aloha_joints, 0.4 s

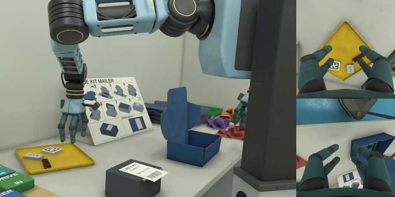R joints 39 62 -60 101 90 -66 -104, 429 -222 123, -3 43 -90, -66 67 34, 30, tips 19 -23 131, 19 23 131, -19 23 131, -19 -23 131. L joints -21 84 -8 101 78 -63 -16, 356 477 96, 0 1 -100, -88 48 0, 63, tips 19 40 131, 19 -40 131, -19 -39 131, -19 40 131. Torso joints 791. Base. Camera -676 522 392, 95 -28 -15, -27 -96 6
[-0.361, 1.468, -0.135, 1.757, 1.359, -1.100, -0.273, 0.57, 0.019, 0.040, 0.131, 0.019, -0.040, 0.131, -0.019, -0.039, 0.131, -0.019, 0.040, 0.131, 0.689, 1.087, -1.042, 1.765, 1.562, -1.159, -1.807, 0.27, 0.019, -0.023, 0.131, 0.019, 0.023, 0.131, -0.019, 0.023, 0.131, -0.019, -0.023, 0.131, 0.791, 0.000, 0.000, 0.000]

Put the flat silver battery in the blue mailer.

[0.116, 1.197, -0.267, 1.229, 1.251, -1.316, -0.661, 0.57, 0.019, 0.040, 0.131, 0.019, -0.039, 0.131, -0.019, -0.039, 0.131, -0.019, 0.040, 0.131, 0.689, 1.086, -1.042, 1.763, 1.562, -1.160, -1.808, 0.27, 0.019, -0.023, 0.131, 0.019, 0.023, 0.131, -0.019, 0.023, 0.131, -0.019, -0.023, 0.131, 0.791, 0.000, 0.000, 0.000]
